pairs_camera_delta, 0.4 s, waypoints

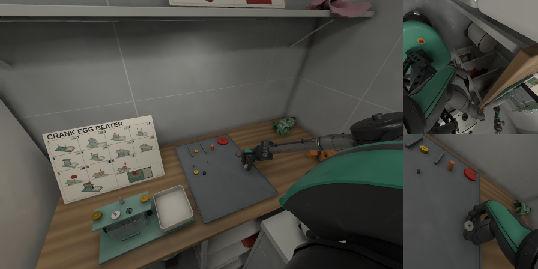R 228 159 825, 1 81 59, -9 -58 81, 24, tips 15 26 124, 24 66 125, 6 66 125, -10 40 66, -21 39 60. L -346 531 403, 55 -63 55, -6 -68 -73, 96, tips 15 12 123, 21 -106 124, 4 -106 125, -13 -107 122, -28 -104 102. Base. Head -34 36. Camera 1502, 0 -81 -59

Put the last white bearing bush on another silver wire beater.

R: position x=-1 y=+1 z=+1 grip=-4 thumb thumb_x=+0 thumb_y=+0 thumb_z=+0 index index_x=+0 index_y=-7 index_z=+0 middle middle_x=+0 middle_y=-1 middle_z=+0 ring ring_x=+0 ring_y=+0 ring_z=+0 little little_x=+0 little_y=+0 little_z=+0 | L: position x=+0 y=+0 z=+0 | base forward=+0 left=+0 turn_left=+0.0
